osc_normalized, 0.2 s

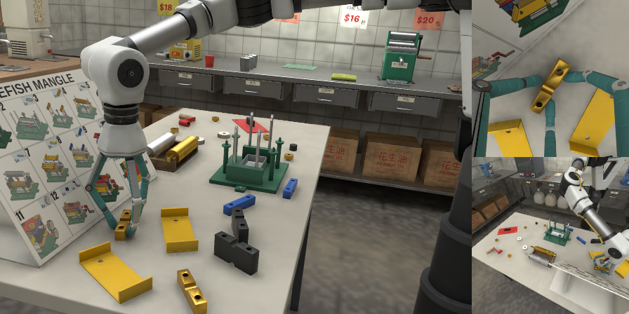R 640 -180 13, 0 0 -100, -98 18 0, 37, tips 0 -20 200, 24 14 199, -24 13 199. Base. Camera 628 553 413, -25 -91 -34, -97 24 6

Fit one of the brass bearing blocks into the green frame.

[0.000, 0.000, 0.000, 0.000, 0.000, 0.000, 0.80, 0.000, 0.077, -0.011, 0.000, 0.000, 0.000, 0.000, 0.000, 0.000, 0.000, 0.000, 0.000]
